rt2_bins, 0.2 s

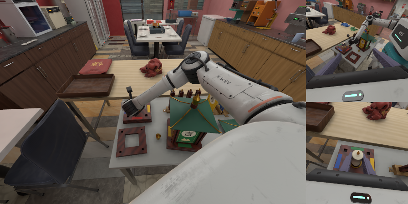R 625 -215 87, 66 -35 -66, -47 -89 0, 36. L 415 236 436, 5 -90 -44, -94 -20 29, 128. Base. Head -32 45. Camera 139 -43 605, 60 -37 -71, -53 -85 0

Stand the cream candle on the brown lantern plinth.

0 128 128 121 128 128 128 203 128 128 128 128 128 128 0 128 128 128 128 128
